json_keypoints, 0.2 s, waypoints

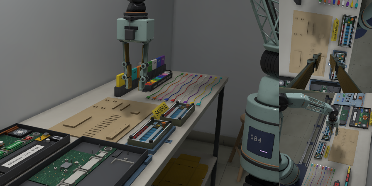R 650 -253 989, 0 1 -100, -47 89 1, 40. Base. Camera 1403 696 1299, -61 -74 -28, -78 63 2
{"arm": {"points": [649.9, -253.6, 1109.1, 663.6, -279.3, 988.9, 635.7, -226.2, 989.3]}, "base": [0.0, 0.0, 0.000]}

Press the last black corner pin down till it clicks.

{"arm": {"points": [653.1, -257.8, 1113.1, 667.0, -284.6, 993.2, 639.0, -231.6, 993.1]}, "base": [0.5, 0.3, 0.000]}
